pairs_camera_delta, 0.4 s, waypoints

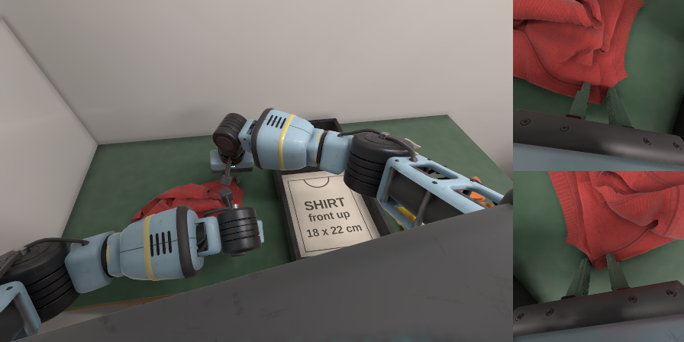R -76 25 721, -9 54 83, -99 6 -14, 27. L -55 169 606, -12 31 94, 99 -6 14, 27. Base. Head -15 52. Camera 1399, 0 -62 -79

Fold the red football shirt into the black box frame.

R: position x=-1 y=+2 z=+2 rotation rx=+0.0 ry=+0.4 rz=+0.2 grip=-8 | L: position x=-2 y=+2 z=+2 rotation rx=+0.1 ry=+0.0 rz=+0.0 grip=-8 | base forward=+0 left=+0 turn_left=+0.0
